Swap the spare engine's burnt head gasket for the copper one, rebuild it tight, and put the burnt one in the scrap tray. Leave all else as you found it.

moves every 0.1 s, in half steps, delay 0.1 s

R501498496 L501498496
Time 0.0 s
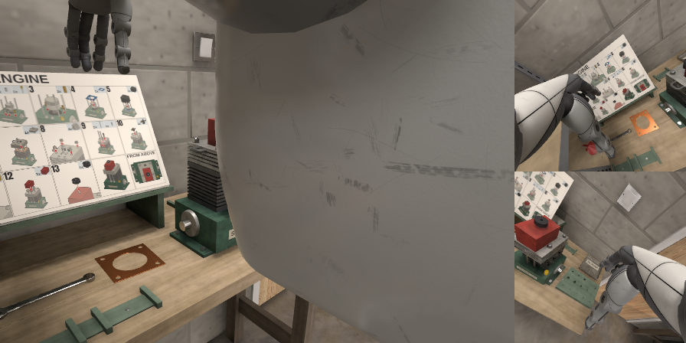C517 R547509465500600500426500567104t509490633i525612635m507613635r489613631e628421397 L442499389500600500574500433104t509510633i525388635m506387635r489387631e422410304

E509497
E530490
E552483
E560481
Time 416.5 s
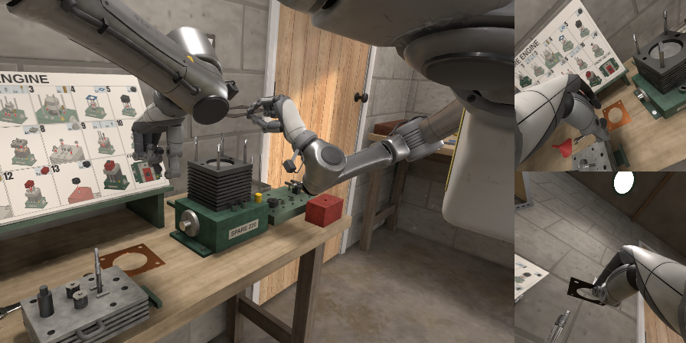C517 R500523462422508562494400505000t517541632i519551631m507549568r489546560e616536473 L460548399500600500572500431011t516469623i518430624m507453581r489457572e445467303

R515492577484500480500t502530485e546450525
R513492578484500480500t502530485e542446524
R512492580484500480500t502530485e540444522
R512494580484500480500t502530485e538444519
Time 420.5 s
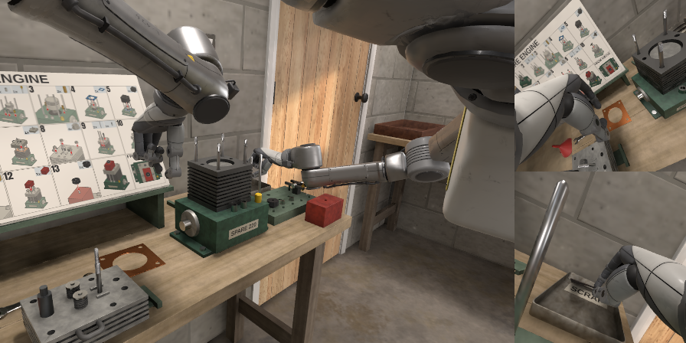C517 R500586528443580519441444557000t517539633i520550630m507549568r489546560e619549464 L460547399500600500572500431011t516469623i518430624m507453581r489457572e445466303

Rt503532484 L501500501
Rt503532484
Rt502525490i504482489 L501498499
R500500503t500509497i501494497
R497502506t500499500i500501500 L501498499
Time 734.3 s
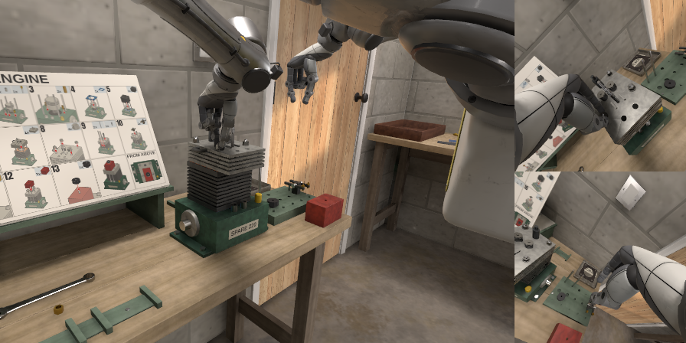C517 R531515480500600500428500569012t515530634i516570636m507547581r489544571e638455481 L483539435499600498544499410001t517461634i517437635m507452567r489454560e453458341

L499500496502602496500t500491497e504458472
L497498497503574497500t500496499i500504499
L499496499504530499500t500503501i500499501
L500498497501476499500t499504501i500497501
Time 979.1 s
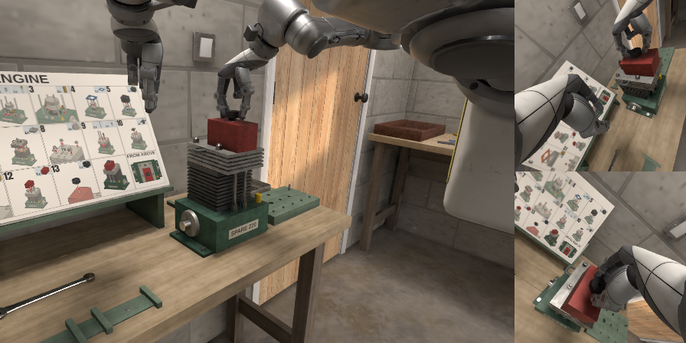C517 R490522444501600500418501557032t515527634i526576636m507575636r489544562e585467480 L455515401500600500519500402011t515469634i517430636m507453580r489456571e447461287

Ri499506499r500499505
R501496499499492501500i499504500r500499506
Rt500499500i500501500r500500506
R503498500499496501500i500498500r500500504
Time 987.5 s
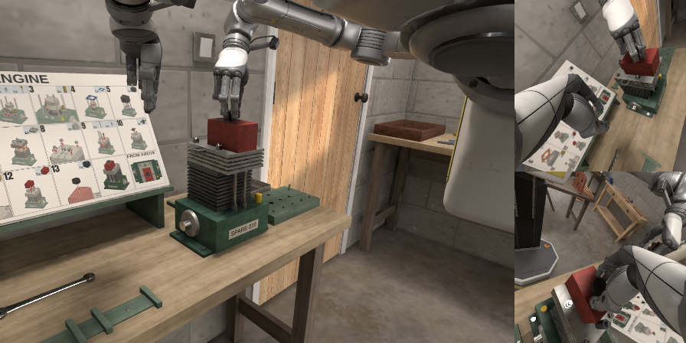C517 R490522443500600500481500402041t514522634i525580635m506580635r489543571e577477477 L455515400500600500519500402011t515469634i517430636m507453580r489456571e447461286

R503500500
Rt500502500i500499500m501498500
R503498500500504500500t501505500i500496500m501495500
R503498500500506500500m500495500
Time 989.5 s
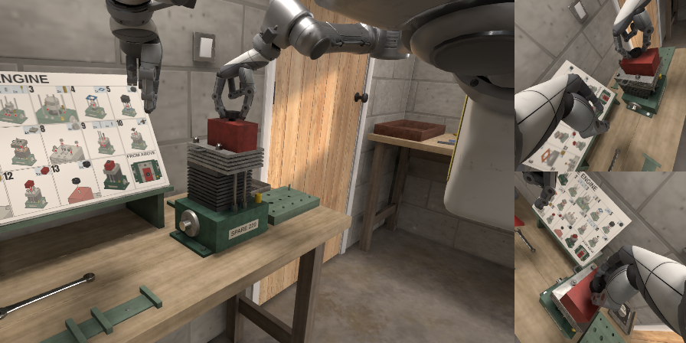C517 R490523443500600499412501548028t515529634i526574635m507573635r489544562e588474482 L455515400500600500519500402011t515469634i517430636m507453580r489456571e447461287

R503496500503588500500t500506499i500497499m500496499
Rt500501500i500501500m500501500r500499501
R506496500501482499500t500501500
R504496502501430499500t500500499i500501500m500501500e557500528
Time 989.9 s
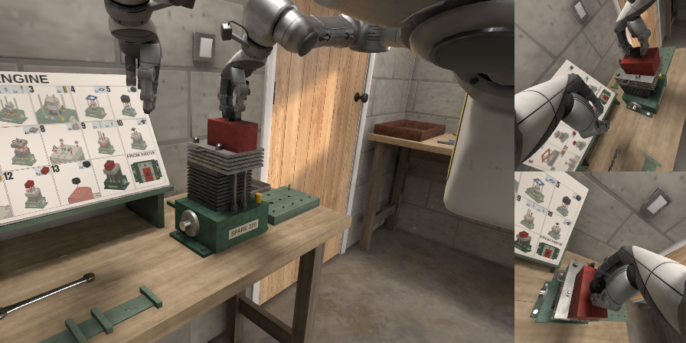C517 R489523443499600499454500589030t515528634i526574635m507574635r489545561e574470475 L454515400501600500519500402011t515469634i517430636m507453580r489456571e447461287

R504498502500398500500i500501500m500501500
R504498502500388500500t500499500i500501500m500502500
R503496500500386503500t499495500i500505500m500505500e578502528
R503498500499386501500r500500504
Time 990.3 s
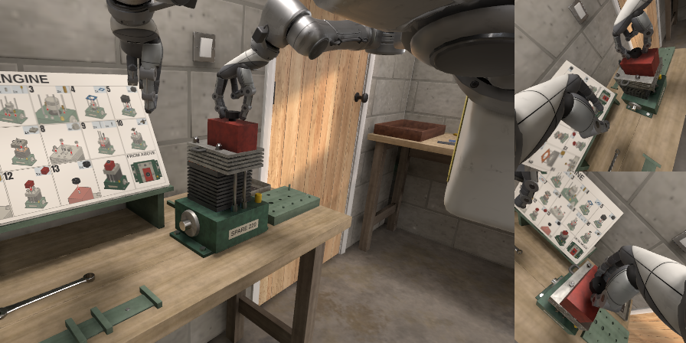C517 R490523443501600500410501544033t515527633i526576636m507576635r489544562e588471481 L455515400500600500519500402011t515469634i517430636m507453580r489456571e447461287

R503496500499390501500t499496500i500502500r500499506
R501496501497396503500r500499506
R501496501497400503500r500500505
R501496501499402501500
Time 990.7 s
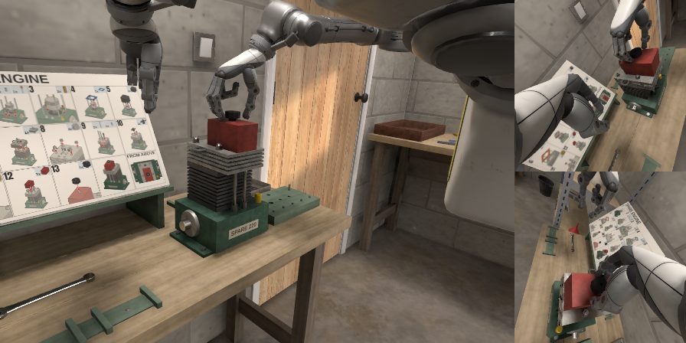C517 R490523444501600501406502467041t514522634i526580636m507580635r489543568e596468483 L455515400500600500520500402011t515469634i517430636m507453580r489456571e447461286

R500496497497398500500
R500496497497392500500r500500501
R502496496497396500500t500501500i500498500m500498500
R502496496497436500500t501504501i500495500m500495500
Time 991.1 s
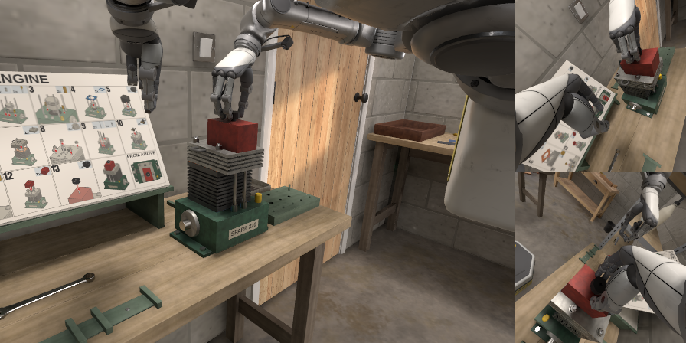C517 R490523444500600501453501412042t514522634i526580636m507580635r489544571e585474481 L455515400500600500520500402011t515469634i517430636m507453580r489456571e447461287

R502498496499480499500i500495500m500495500
R504498499501496499500t501504500i500495500m500495500
R506498500501496499500t501505500i500495500m500495500
R503498500500500500500t501505500i500495500m500498500
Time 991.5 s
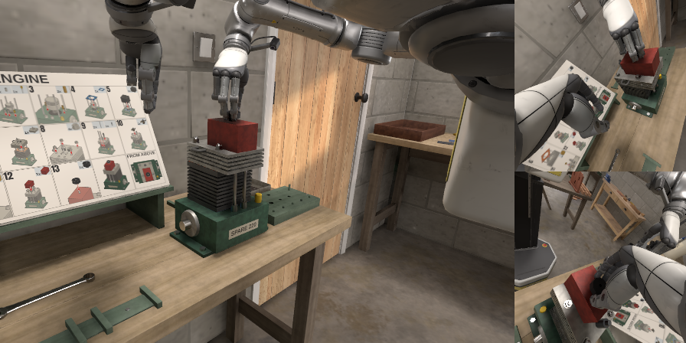C517 R489522443499600500479500402032t514526634i526574636m507575635r489543571e578476478 L455515400500600500519500402011t515469634i517430636m507453580r489456571e447461286

R503498500500512500500t500501500i500499500
R503498500500550500500t500507498i499497499m500496498r500500499e538484517
R504498502500588500500t501511497i499495498m500494498r500500497
R504498502500604500500t501511497
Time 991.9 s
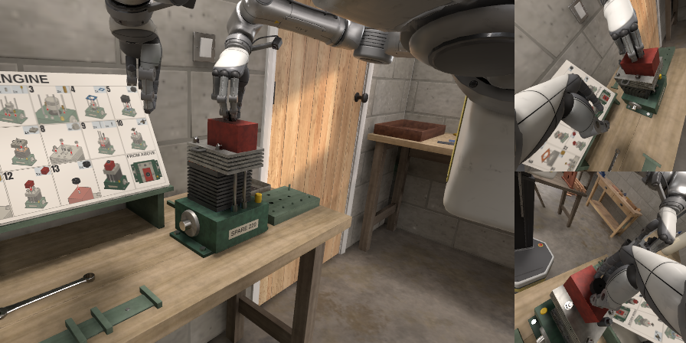C517 R489523443500600500465500406030t515527635i526572636m507574636r489543571e581475479 L455515400501600500519500402011t515469634i517430636m507453580r489456571e447461286

R504498502500604503500t501512497i499493498m499493498r500500497
R504498502500602503500t501513497m499491497r500500497
R504498499500600503500t501512497r500500497e527496508
R504498499500602503500t500512497i498492498r500500497e505524506
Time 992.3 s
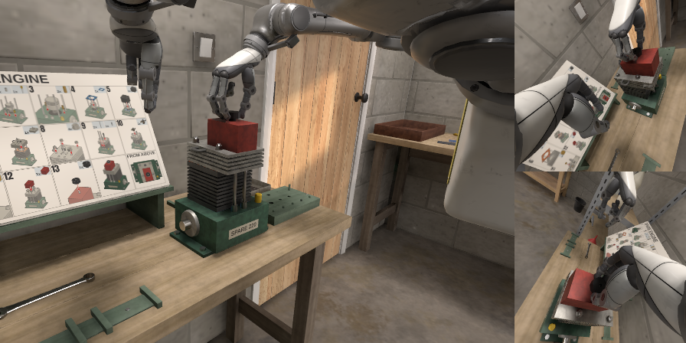C517 R489523443501600500411501455028t515529634i527572635m506574636r489544567e594466483 L455515400500600501520500402011t515469634i517430636m507453580r489456571e448461286

R504498502500608503500t500512497i498493498r500501497
R503498503500612503500t500512497r500501497
R503498503501614501500t500511497r500501497
R504498504503614500500t500512497r500501498e413494466
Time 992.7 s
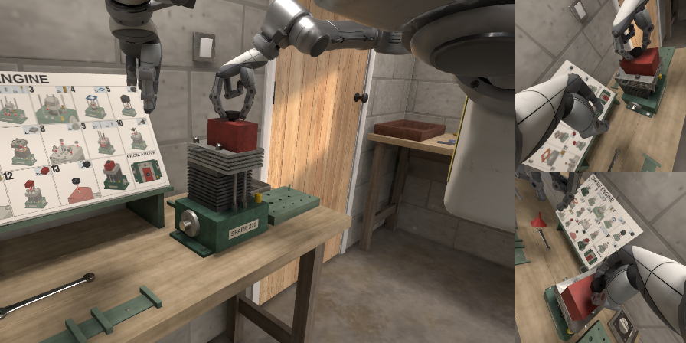C517 R489523443500600499404501529027t515529634i527571635m507574636r489544563e591470483 L455515400501600500520500402011t515469634i517430636m507453580r489456571e447461286

R506498503503614500500t500512497e401478453
R506496500504588499500t500506499i499496499m500496499
Rt500501500i500499500m500502501r500499501
R501498499501482499500t500501500i500499500m500503501
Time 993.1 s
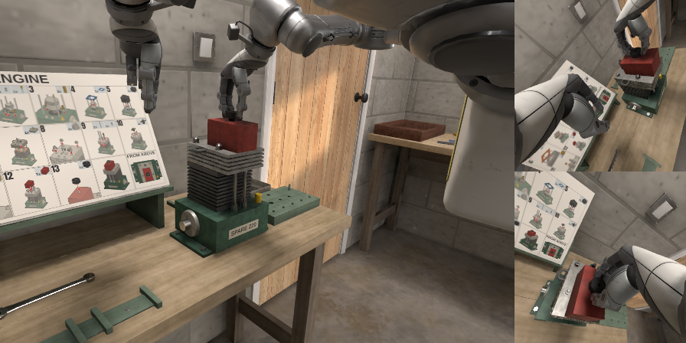C517 R490522444499600499450500587028t515528634i527572635m506572635r489545561e575468476 L455515400500600500519500402011t515469634i517430636m507453580r489456571e447461287

R501498499500430500500t500501500i499500500m500503501e556502527
R504500499500398500500t500500499m500503500
R506498500500388500500i500501500
R506498500500386500500t499496500i500504500m500505500e574504526
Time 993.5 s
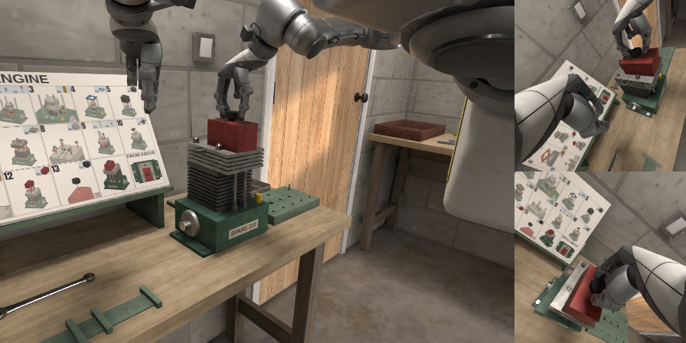C517 R489523443500600500421500562031t515527634i527574636m506575636r489544562e584468480 L455515400501600500519500402011t515469634i517430636m507453580r489456571e447461287

R503498500499386501500t499495500i500506499r500499504
R503496500497390503500i499505499m500502499r500499506
R503496503497396503500i499502500r500499506
R500496503497400503500r500500505e480514497
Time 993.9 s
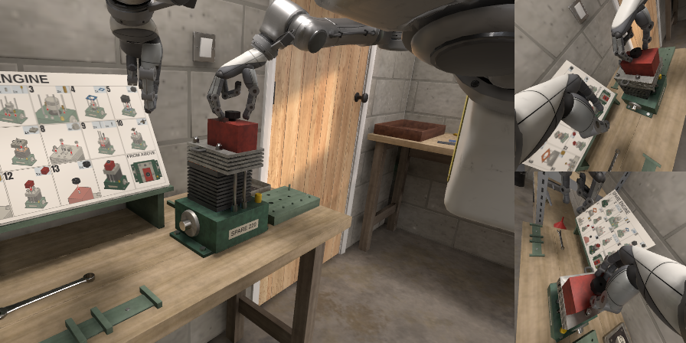C517 R490523443501600501401502485041t514523634i526580635m506580636r489543566e596467483 L455515400500600500520500402011t515469634i517430636m507453580r489456571e447461286

R499496501499398501500i500499500e458546493
R500496497497394500500i500499500
R502496496497390500500r500500501
R502496496497398500500t500501500i500499500m500499500
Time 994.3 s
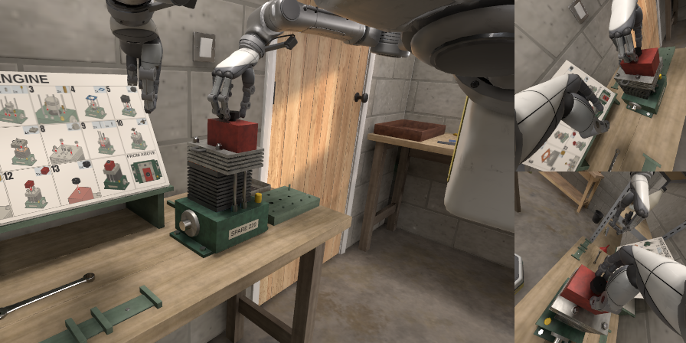C517 R490523444500600501438501422041t514522634i526580635m506580635r489543571e589473482 L455515400500600500520500402011t515469634i517430636m507453580r489456571e447461287

R502496496497440500500t501504500i500495500m500496500
R502496496499482499500
R504498499501496499500i500495500m500496500
R506498500500496500500t500503500i500495500m500496500
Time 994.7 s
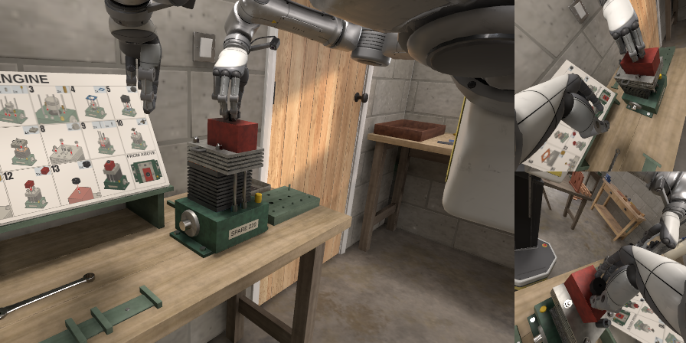C517 R489522443499600500479500402035t514525634i526576635m506576635r489543571e578477478 L455515400501600500519500402011t515469634i517430636m507453580r489456571e447461286

R503498500500500500500i500495500m500496500
R503500500500516500500t500503501i500495500m500501500
R503500500500554500500t500501500i499499500m500499500
R504500502500582500500t500507499i499498499m500496499r500500498e563478526
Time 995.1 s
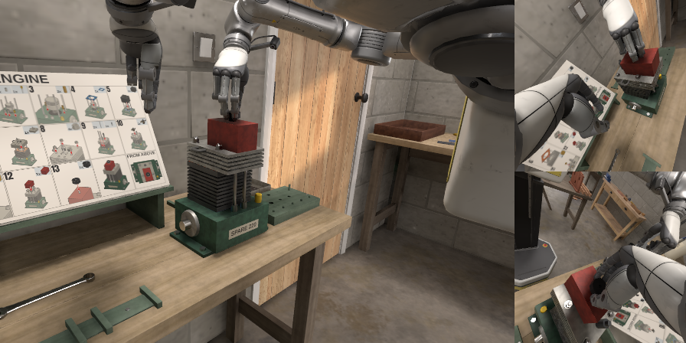C517 R489522443500600500476500403030t515526634i526571636m506574635r489543571e579477478 L455515400501600500519500402011t515469634i517430636m507453580r489456571e447461286

R506498500499558501500t501512497i498494498m500493498r500500497
R503496500497522503500t501513497i498492498r500500497
Rt501512497m500493497r500500497
Rt500511497i499493498r500500497
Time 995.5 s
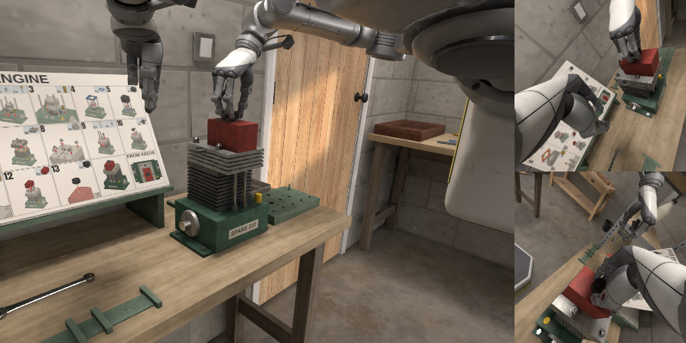C517 R490523443500600500441500419028t515528634i526572635m507574635r489543568e588474482 L455515400500600500520500402011t515469634i517430636m507453580r489456571e448461286

R501496501501510501500t500511497r500500497
R500496503503546500500t500511497r500501497
R501498504503582500500t500511497r500501497
R503496503501598501500t500511497r500501497
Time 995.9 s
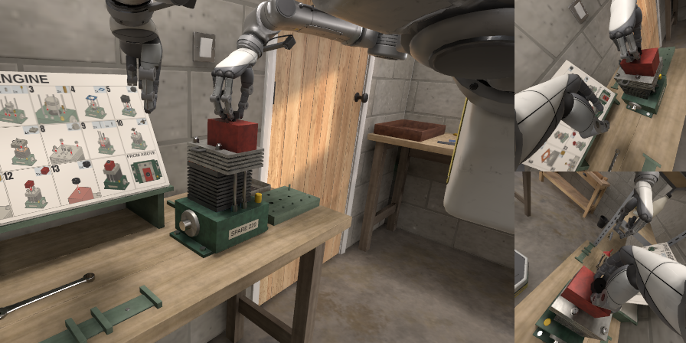C517 R490523443501600500431501428028t515529634i526571635m507574635r489544564e590472482 L455515400501600500519500402011t515469634i517430636m507453580r489456571e447461287

R504496502500600503500t500511497e524506508
R503498503500602503500t500510498m500492498r500501498
R500498506500608503500t500509498
R501498507501614501500t500509498m499490497r500502499
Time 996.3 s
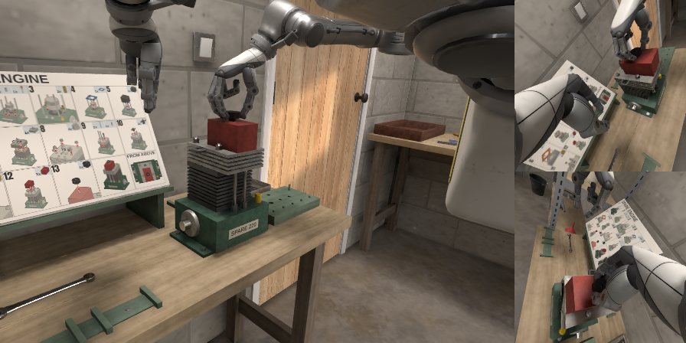C517 R490522442501600500400501491027t515530633i527571635m507576635r489545561e595471484 L455515400500600501520500402011t515469634i517430636m507453580r489456571e447461286

R504498504501616501500t500510497
R504498504503616500500t500511497m499492497e413492466
R506500503503614500500t500510498m499493498e402484455
R506498500504582499500t500505499i499497499m500497499
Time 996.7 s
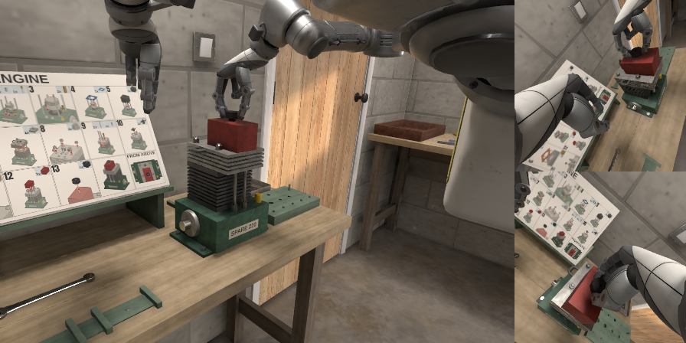C517 R489522443500600498425501567027t515529633i527571635m507573635r489547560e583472480 L455515400501600500520500402011t515469634i517430636m507453580r489456571e447461287

R504498499504534499500t500501500i500499500m501502501
R504498499501476499500t500501500i500499500
R503498500501426499500t500500499i499500500m500502500e556502527
R504498502500396500500m500502500
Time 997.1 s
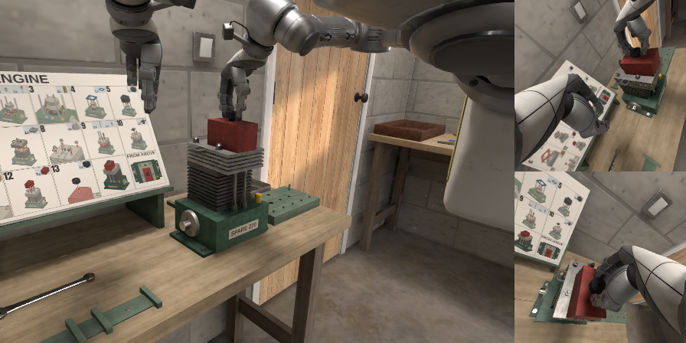C517 R489522443500600499447500585031t515527634i527573636m507574635r489547560e576470476 L455515400501600500519500402011t515469634i517430636m507453580r489456571e447461287

R506498500500388500500t500499500i500501500m500503500
R504498499499386501500t499496500i501503499m500504500e577498526
R503498497499386501500
R503494500497390503500t500498500i500502499
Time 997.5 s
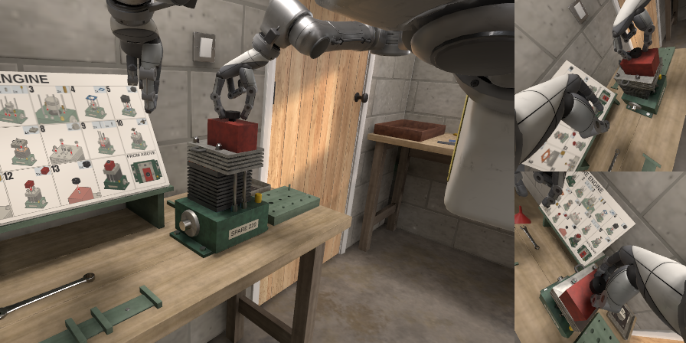C517 R490523443502600501403502523035t514525633i527576636m507578635r489547560e592470483 L455515400500600500519500402011t515469634i517430636m507453580r489456571e447461286

R501494501497396503500r500499501
R500496503497400503500t500499501i499502501r500498505
R500496500497400503500r500497507
R500496497497396503500r500498507
